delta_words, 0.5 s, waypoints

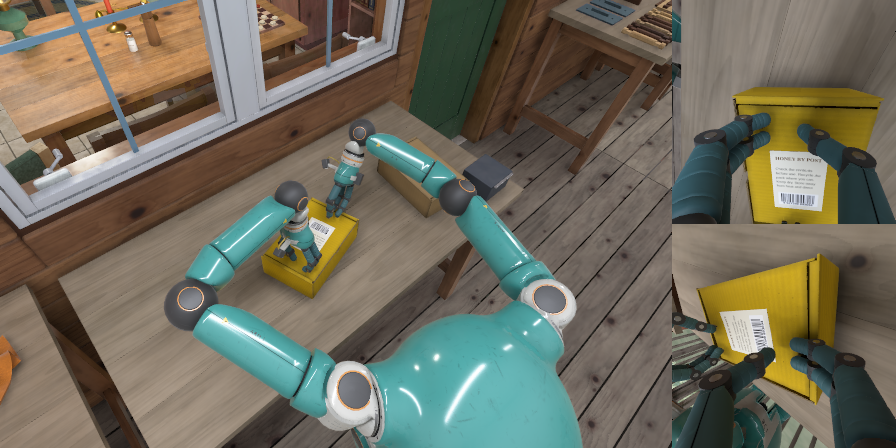R 29 903 754, -30 83 -48, 44 56 70, 15, tips 0 -18 146, 12 14 146, -12 14 146. L -54 906 589, 6 100 -4, -83 7 55, 29, tips 0 23 145, 12 -23 147, -12 -23 147. Base. Camera 1006, 3 79 62, 100 -4 0

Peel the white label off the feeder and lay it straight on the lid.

R left 1 down 7 near 1 tipaway 0 open 6t500500500i500507502m500506501 L right 14 up 6 away 17 tipnear 1 ccw 2 open 6t500504501i500500500m500500500 B500500500
